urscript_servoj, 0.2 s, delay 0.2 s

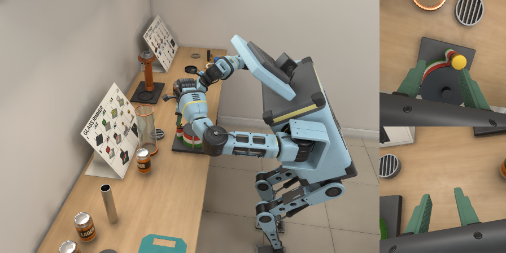R joints 110 58 -74 119 -126 73 55, 589 -251 137, 65 9 -75, 13 -99 -1, 36. L joints 124 12 -75 77 82 -96 -115, 597 15 185, 18 -10 -98, 2 -99 11, 52. Torso joints 335. Base. Camera 373 1235 1146, 11 -77 -63, -99 -14 0
servoj([1.9182, 1.0078, -1.2926, 2.0720, -2.1919, 1.2699, 0.9683]) # right
rq_move(172) # right
servoj([2.1696, 0.2071, -1.3108, 1.3409, 1.4268, -1.6713, -2.0010]) # left
rq_move(134) # left
set_torso([0.335])
set_base([0.000, 0.000, 0.0000])

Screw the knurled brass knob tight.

servoj([1.9184, 1.0071, -1.2929, 2.0721, -2.1925, 1.2712, 0.9691]) # right
servoj([2.1185, 0.5010, -1.2436, 1.7474, 1.2814, -1.5103, -1.9058]) # left
set_base([0.000, 0.000, 0.0002])
